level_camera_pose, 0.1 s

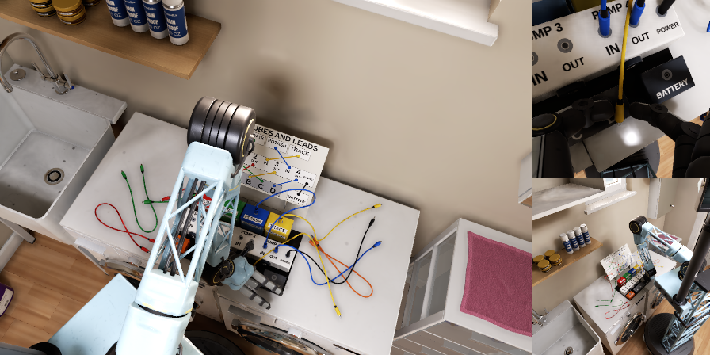R 9 1355 375, 40 90 20, 66 -13 -74, 19, tips 0 -22 157, 30 125 157, 0 20 160, -30 125 157. Base. Camera 1401, 4 88 48, 100 -5 0
R502839344540590520566487426019t500500500i500500500m500500500r500500500 B500500500

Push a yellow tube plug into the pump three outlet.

R502839344540590520566487426009t500504501m500496500
